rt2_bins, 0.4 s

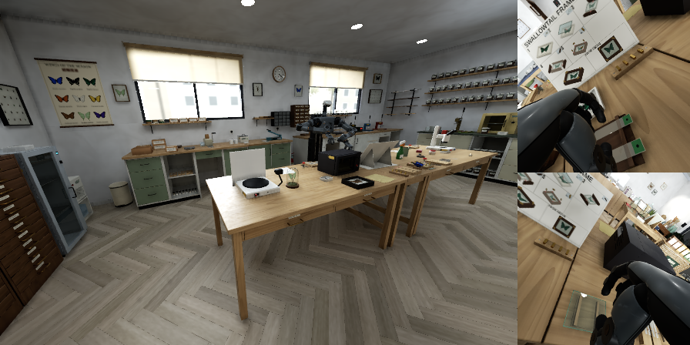R 508 -293 949, 0 -1 -100, 96 -29 1, 18, tips 17 23 107, 26 70 109, 6 44 75, -13 40 67. L 557 -29 824, 0 1 -100, -100 -4 0, 18, tips 17 -23 108, 26 -70 109, 6 -44 75, -13 -40 67. Base. Camera 2182 -1974 1309, -88 36 -30, 39 92 -4

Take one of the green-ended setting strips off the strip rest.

0 128 128 128 128 128 128 208 128 128 128 128 128 128 128 128 128 128 128 128 129 126 105 128 128 128 206 128 128 128 128 128 128 128 128 128 128 128 128 128 128 128
